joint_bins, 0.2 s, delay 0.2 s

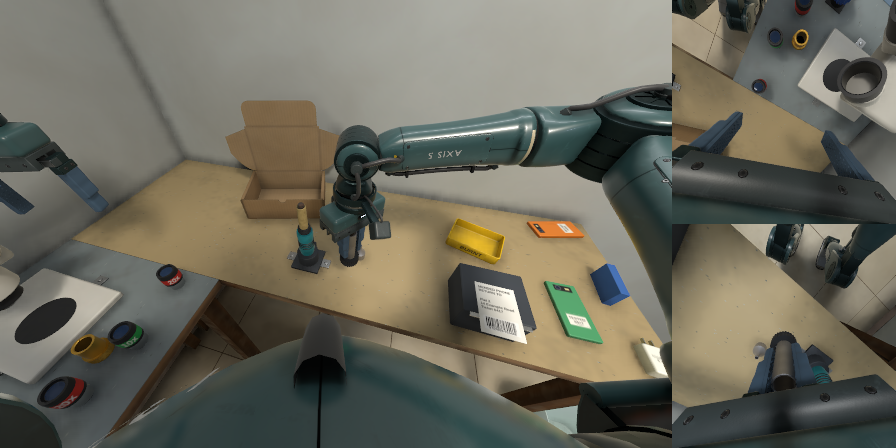R joints 99 24 -101 108 -83 81 -131, 396 -47 115, -1 1 -100, -54 84 1, 22. L joints -21 116 25 98 114 -88 18, 408 431 243, 0 0 -100, 0 100 0, 110. Torso joints 311. Base. Head -3 46. Camera 110 -4 480, 70 -3 -72, -5 -100 0

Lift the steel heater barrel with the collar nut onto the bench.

122 127 123 127 120 123 131 0 128 128 128 128 128 128 128 255 128 128 128 128 128 128
